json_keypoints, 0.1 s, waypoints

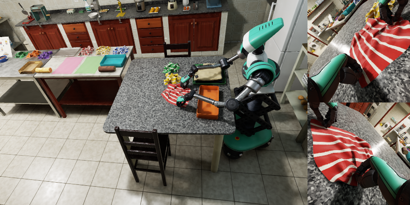R 641 -52 795, 2 2 -100, 91 42 3, 0, tips 15 44 121, 21 56 125, 4 56 124, -13 52 122, -27 54 109. L 649 201 793, 4 -2 -100, -88 48 -5, 0, tips 15 -48 121, 21 -56 124, 4 -54 123, -13 -54 122, -28 -56 110. Base. Camera 488 1549 2109, 22 -70 -68, -97 -19 -13
{"right": {"points": [639.0, -54.1, 914.6, 632.4, -56.1, 794.4, 650.6, -47.7, 794.9], "thumb": [14.8, 44.3, 121.4], "index": [21.1, 56.4, 124.9], "middle": [4.0, 56.0, 123.8], "ring": [-12.9, 52.3, 121.5], "little": [-27.1, 54.2, 109.2]}, "left": {"points": [644.4, 203.4, 913.2, 640.7, 205.9, 792.9, 658.2, 196.4, 793.8], "thumb": [14.7, -48.3, 120.5], "index": [21.0, -55.9, 123.8], "middle": [3.7, -54.1, 123.2], "ring": [-12.6, -53.8, 121.7], "little": [-27.5, -55.6, 109.6]}, "base": [0.0, 0.0, 0.000]}

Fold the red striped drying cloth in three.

{"right": {"points": [639.7, -54.4, 911.3, 632.5, -56.5, 791.1, 650.7, -48.2, 791.6], "thumb": [19.6, 71.3, 106.3], "index": [19.8, 37.4, 116.4], "middle": [4.6, 47.4, 120.7], "ring": [-12.8, 52.7, 121.5], "little": [-27.1, 54.6, 109.1]}, "left": {"points": [645.5, 203.4, 911.1, 641.4, 206.0, 790.8, 658.9, 196.5, 791.6], "thumb": [14.6, -40.6, 124.4], "index": [20.7, -57.3, 125.4], "middle": [3.7, -54.9, 125.0], "ring": [-12.6, -50.6, 121.7], "little": [-27.6, -51.4, 109.6]}, "base": [0.4, 0.3, 0.000]}
